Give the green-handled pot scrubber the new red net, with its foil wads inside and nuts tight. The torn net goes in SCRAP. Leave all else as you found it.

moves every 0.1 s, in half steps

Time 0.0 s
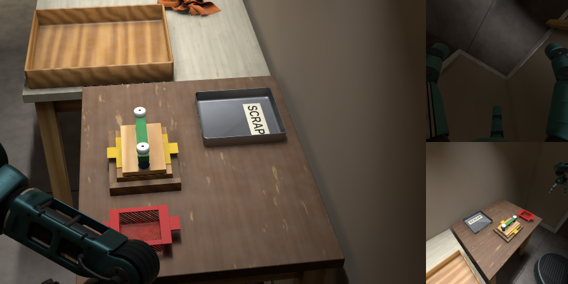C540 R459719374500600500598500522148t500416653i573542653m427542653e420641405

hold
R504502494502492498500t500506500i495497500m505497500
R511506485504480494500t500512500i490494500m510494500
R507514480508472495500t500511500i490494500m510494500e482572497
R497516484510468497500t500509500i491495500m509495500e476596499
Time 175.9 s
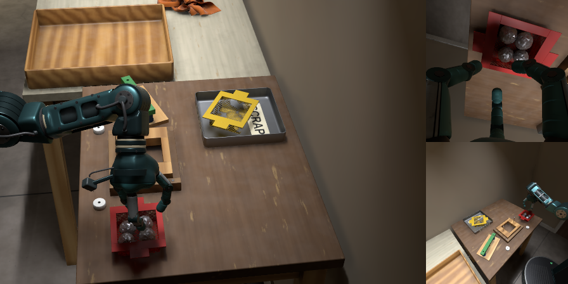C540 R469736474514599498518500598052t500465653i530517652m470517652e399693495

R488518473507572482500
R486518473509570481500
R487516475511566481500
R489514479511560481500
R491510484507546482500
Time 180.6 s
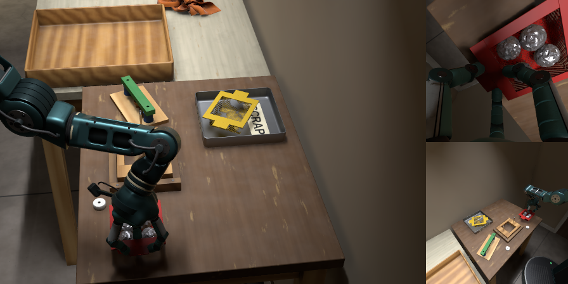C540 R466750467500600500577500564035t500470651i516509652m474515652e416679487

R500478500500476500500
R500474500500466500500
R500468504500456500500
R502464508500450500500
R507462520500446500500
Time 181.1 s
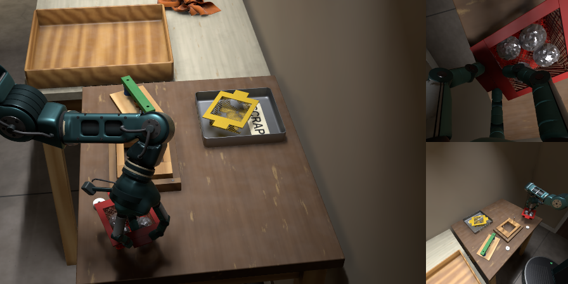C540 R466743468500600500552500585035t500470651i516509652m474515652e410685490

R512462531500444500500
R519464549500444500500
R526464563500444500500
R528466570500444500500
R528466570500444500500
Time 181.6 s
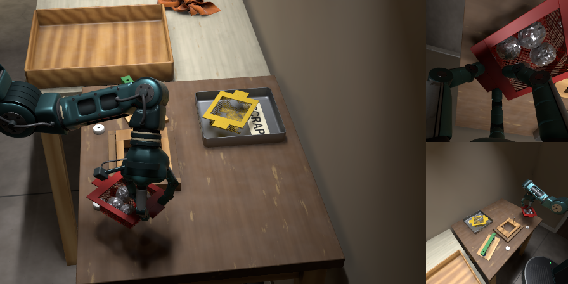C540 R471734479499600500510500599035t500470651i516509652m474515652e408687497

R528466570500446500500
R528464570502446498500
R528464570502444498500
R526466573500444500500
R523468579500450500500
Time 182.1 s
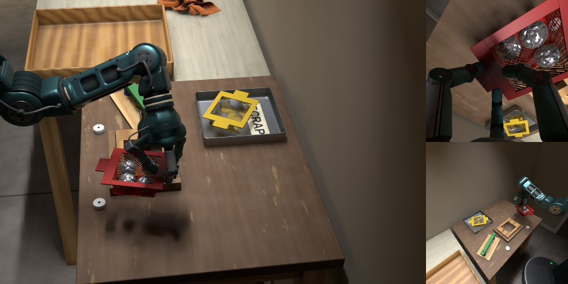C540 R479724499500600500457500590035t500470651i516509652m474515652e409686505

R517472585500458500500
R505484590502472500500
R496492594502486500500
R488498597i482489489m519490492
R487500593i482489489m519490492
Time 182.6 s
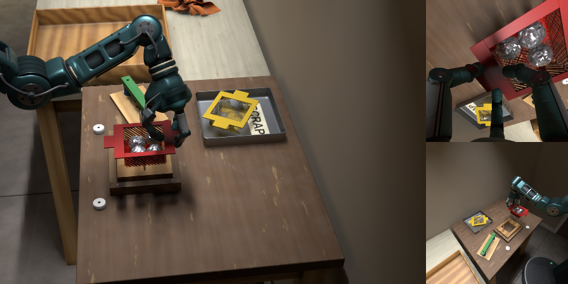C540 R480720522500600500438500578035t500470651i516509652m474515652e409683515

R487502585i482489489m519491492
R488502575i482489489m519491492
R491502557i482489489m519491492
R494500538i482489489m519491492
R497498520i482489489m519491492
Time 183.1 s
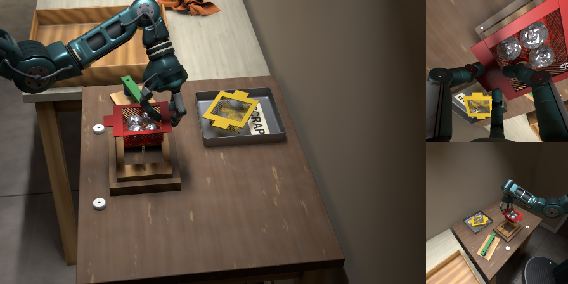C540 R477721539500600500438500579035t500470651i516509652m474515652e409680524

Ri482489489m519491492
Rt500514494i482489489m519491492
Ri482489489m519491492
R500502502i482489490m519491492
R499506512500500504500i482488490m520491492
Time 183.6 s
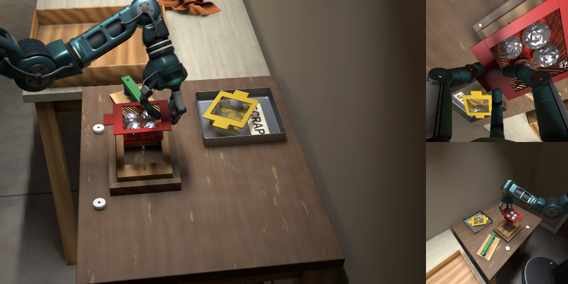C540 R477721540500600500438500579035t500471651i516509652m474515652e409679525

R495512524502500506500i482488490m520491492
R496524530504500508500i482488489m520491492
R496538526505500510500i482488489m520491492
R497550516505500510500i482488489m520491492
R500554506506500508500i482488489m520491492
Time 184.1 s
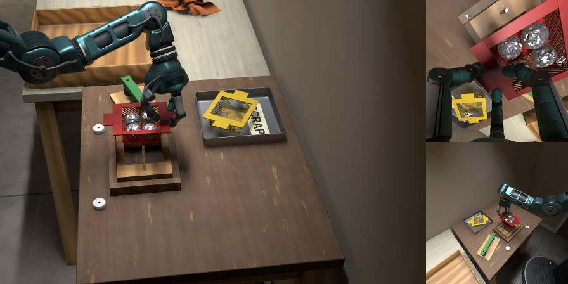C540 R476728546493600503438493578035t500471651i516509652m474515652e411676527

R502554500506500506500i482488489m520491492
R502546498504500506500i482488489m520491492
R500536498504500504500i482488489m520491492
R500524500502500502500i482488489m520491492
R498512500i482488489m520492492
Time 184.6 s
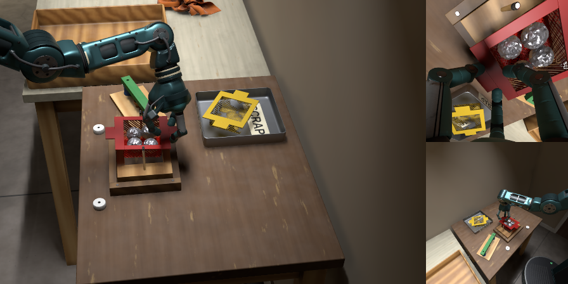C540 R476739546488599507439487578035t500471651i516509652m474515652e413675526

Ri482488489m520492492
Ri482488489m520492492
Ri482488489m520492492
R500500500i482488489m520492492
R502504500502500502500i482488489m520492492
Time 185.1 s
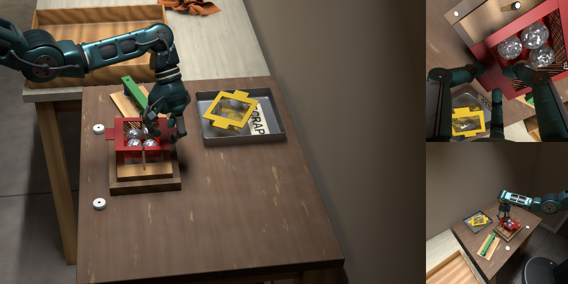C540 R476740546488599507439487578035t500471651i516509652m474515652e413675526

R502510500502500504500i482488489m520492492
R502512500502500504500i482488489m520492492
R500512500i482488489m520492492
R500508500i482488489m520492492
R500506500i482488489m520492492
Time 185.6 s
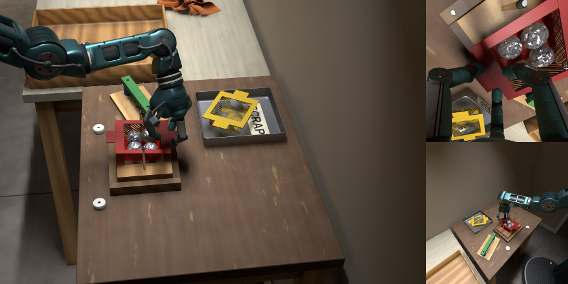C540 R476743546486599508439485578035t500471651i516509652m474515652e415673526

R504502498i482488489m520492492
R506500496i482488489m520492492
R508500494i482488489m520492492
R506500494498500498500i482488489m520492492
R504502498498500496500i482488489m520492492
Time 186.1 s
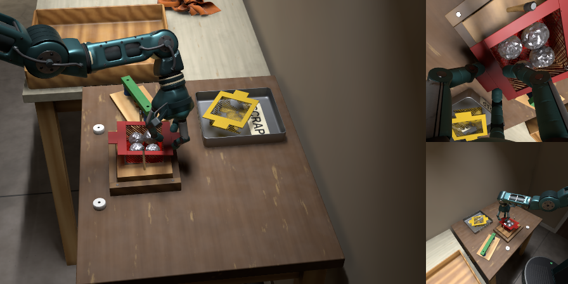C540 R478743545487599508439486578035t500471651i516509652m474515652e416672526

R498502502496500494500i482488489m520492492
R496502502494500492500i482488489m520492492
R496502504493500490500i482488489m520493492
R496504504493500490500i482488489m520493492
R496506504494500492500i482488489m520493492
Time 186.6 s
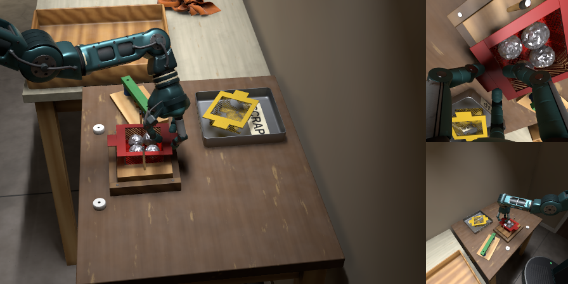C540 R477744546494600503438494578035t500471651i516509652m474515652e412675527

R496504502496500494500i482488489m520493492
R498506502496500494500i482488489m520493492
R498506502i482488489m520493492
R498504502i482488489m520493492
Ri482488489m520493492
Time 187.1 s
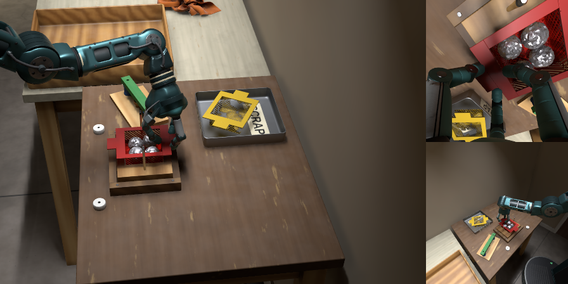C540 R476745546497600500438498578035t500471651i516509652m474515652e410677528

Ri482488489m520493492
Ri482488489m520493492
Ri482488489m520493492
R500500500i482488489m520493492
R500508500i482488489m520493492
R500516500i482488489m520493492
R500522500i481488489m520493492
R500522500i481488489m520493492
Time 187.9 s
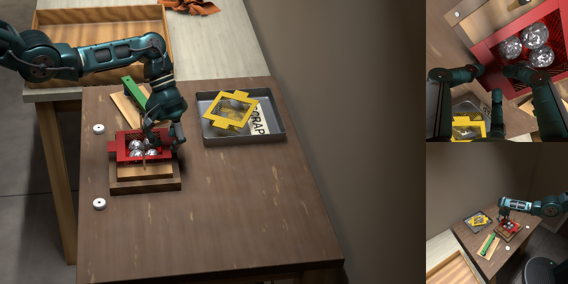C540 R476748546497600500438498578035t500471651i516509652m474515652e411676528

R498520500t501514495i481488489m520493492
R498516500t501514495i481488489m520493492
R500512500t501514495i481488489m520493492
R500510500t501514495i481488488m520493492
Rt501514495i481488489m520493493
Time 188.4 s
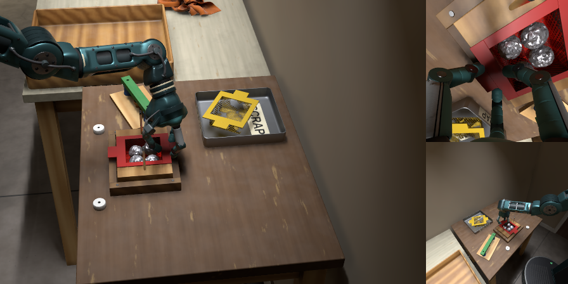C540 R476752546497600500438498578035t500471651i516509652m474515652e412674529

Rt501514495i481488489m520494493
Ri481488488m520494492
Rt501514495i481488489m520493492
Rt500511497i486491492m515495495
Rt500504499i495497498m505498499
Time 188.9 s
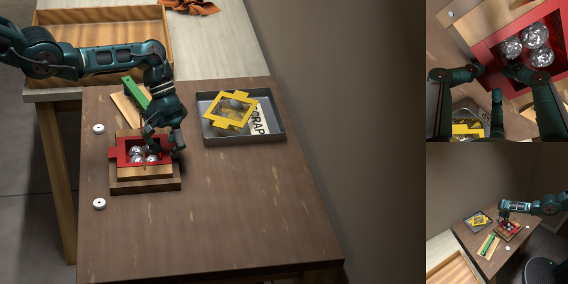C540 R476752546497600500438498578035t500470651i516509652m474515652e412674529

Rt500499500i501500500m499500500
hold
Rt500498500i501501500m499501500
Rt500498500i501501500m498501500
Rt500494500i506504500m495503500
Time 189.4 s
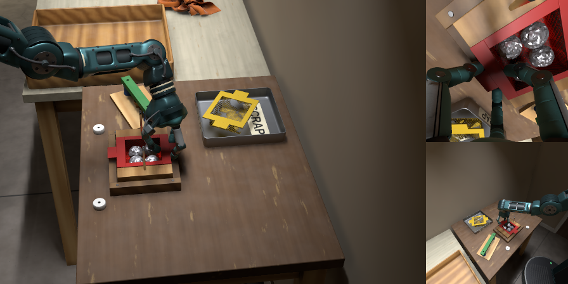C540 R476752546497600500438498578041t500468652i518511653m472516652e412674529

Rt500491500i513507499m492504500
Rt500493501i513508500m495503500
Rt500498501m499501500
Rt500502500
hold
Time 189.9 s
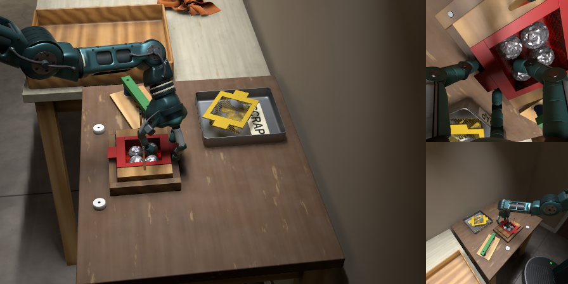C540 R476752546497600500438498578060t500461652i532518653m466520652e412674529

hold
Rt500501500
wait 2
R502498500500500498500
R502492500500500496500
R500486500500500496500
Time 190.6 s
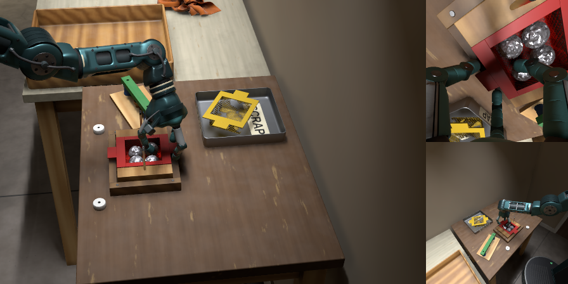C540 R477751546499600500438499578059t500463652i532519653m467519652e411675529

R498482500
R498478500
R498468500
R500464500
R500476500
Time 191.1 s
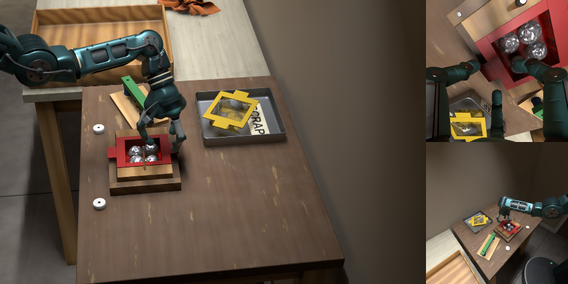C540 R476745546500600500438500579059t500463652i532519653m467519652e409678527

hold
hold
hold
R496478500500494498500t500494500i506503500m496503500
R490456499500484498500t500488500i510506500m491505500
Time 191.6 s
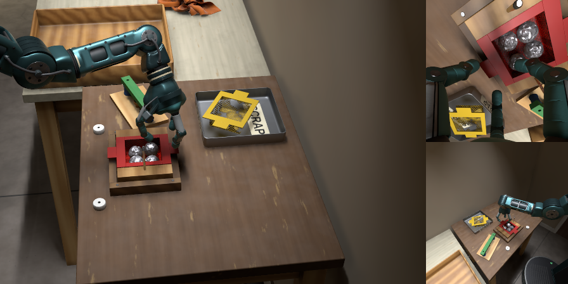C540 R476742546500600500437500578061t500461652i533519653m466520652e408679527

R478440497500468500500t500484500i514508500m486508500
R468436494500454500500t500482500i516509500m484509500
R461450488500440500500t500482500i516509500m484509500
R457470486500434500500t500482500i516509499m484509500
R455488485500430500500t500483500i516509499m484509500
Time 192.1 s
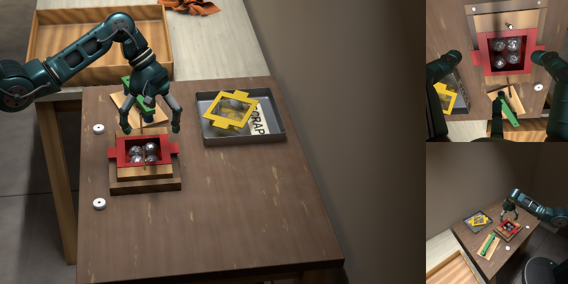C540 R467729544501600500408500539119t500431652i558533653m442534653e397690521

R455496485500432500500t500483500i516509500m484509500
R459498484500436500500i513507500m488507500
R463498488500442500500t500493500
R471498490500454502500m498501500
R480500493500470502500
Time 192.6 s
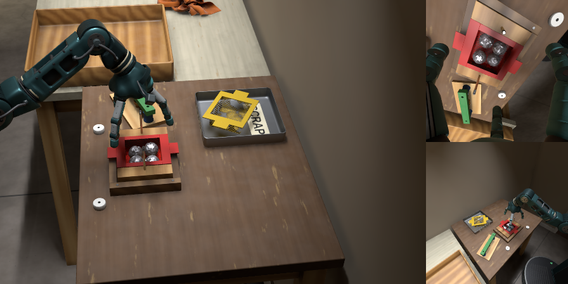C540 R457728541500600500400500490148t500416652i573542652m427542653e386698512

R490500497500484500500
hold
hold
hold
R497500524500496502500
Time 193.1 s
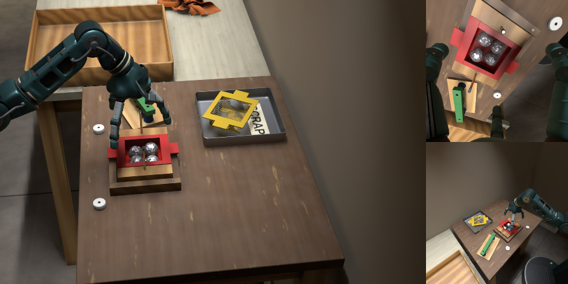C540 R457728541500600500401500486148t500416652i573542652m427542653e385698511

R493500552498492502500
R489502587498486500500
R486502609500480500500
R483502625500478500500
R484502631500478500500
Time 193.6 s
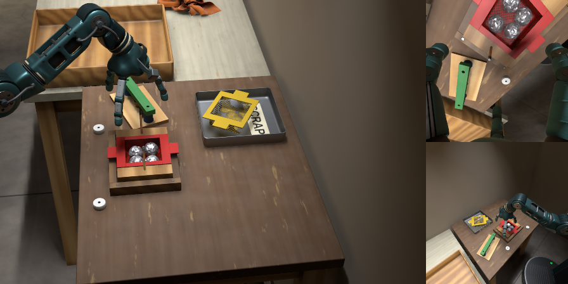C540 R454729563500600499404499473148t500416652i573542652m427542653e388695521

R482504633502476500500
R484510629502476500500
R484534611502480500500
R487556591502486500500
R490562561502492500500
